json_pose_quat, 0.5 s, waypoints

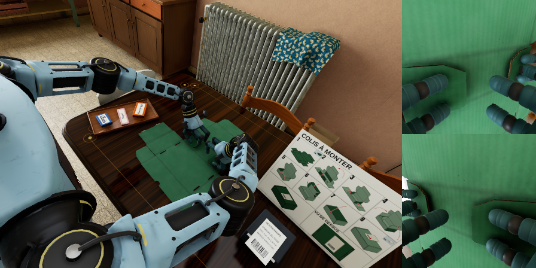R 589 -49 20, 1 54 -84, -1 -84 -54, 39, tips 19 -28 112, 19 27 112, -19 27 111, -19 -28 112. L 589 40 21, 0 -53 -85, -1 -85 53, 40, tips 19 28 112, 19 -29 113, -19 -29 113, -19 27 112. Base. Camera 125 -350 715, 53 44 -72, 73 -67 13
{"right": {"position": [0.589, -0.049, 0.020], "rotation": [0.280, -0.960, 0.005, -0.002], "gripper": 0.039, "thumb": [0.019, -0.028, 0.112], "index": [0.019, 0.027, 0.112], "middle": [-0.019, 0.027, 0.111], "ring": [-0.019, -0.028, 0.112]}, "left": {"position": [0.589, 0.040, 0.021], "rotation": [0.277, 0.961, -0.005, 0.001], "gripper": 0.040, "thumb": [0.019, 0.028, 0.112], "index": [0.019, -0.029, 0.113], "middle": [-0.019, -0.029, 0.113], "ring": [-0.019, 0.027, 0.112]}, "base": [0.000, 0.000, 0.000]}

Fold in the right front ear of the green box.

{"right": {"position": [0.559, -0.095, 0.099], "rotation": [0.283, -0.959, 0.004, -0.001], "gripper": 0.040, "index": [0.019, 0.029, 0.113], "middle": [-0.019, 0.028, 0.113]}, "left": {"position": [0.559, 0.062, 0.098], "rotation": [0.283, 0.959, -0.004, -0.002], "gripper": 0.041, "ring": [-0.019, 0.028, 0.112]}}
